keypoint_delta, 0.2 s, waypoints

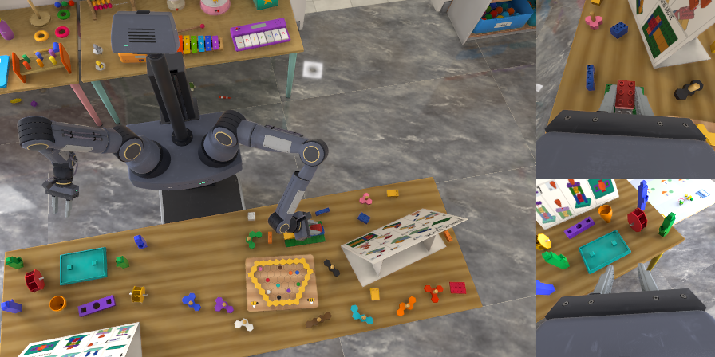R -776 1633 575, -18 68 -71, -97 0 25, 42. L 246 1752 554, 73 67 12, 15 0 -99, 31. Base. Camera 2579, 2 91 41, 100 -2 0

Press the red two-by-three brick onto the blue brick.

R500500500 L502509500494501531504502469 B500500500
